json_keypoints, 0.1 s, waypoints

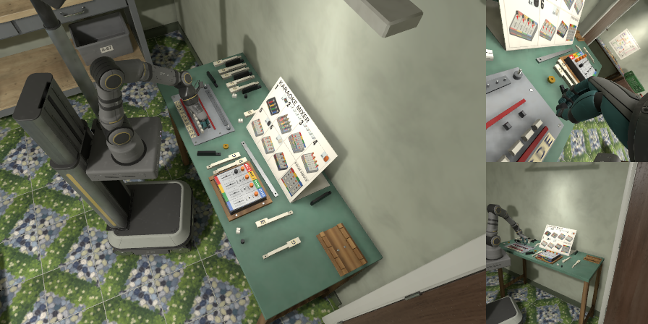R 379 94 90, 0 1 -100, 54 -84 -1, 7, tips 12 30 105, 20 49 105, 5 50 106. Base. Camera 497 -791 1247, 3 51 -86, 100 -5 1
{"arm": {"points": [379.1, 93.0, 210.2, 371.8, 105.3, 90.3, 386.4, 82.5, 90.2], "thumb": [12.3, 30.1, 104.6], "index": [20.0, 49.4, 105.4], "middle": [5.3, 49.9, 105.9]}, "base": [0.0, 0.0, 0.000]}

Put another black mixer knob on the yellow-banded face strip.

{"arm": {"points": [440.5, -11.5, 210.1, 436.0, -3.0, 90.1, 446.9, -19.7, 90.2], "thumb": [12.8, 42.9, 100.6], "index": [18.7, 42.7, 103.3], "middle": [5.1, 41.8, 102.6]}, "base": [-0.1, 0.8, 0.000]}
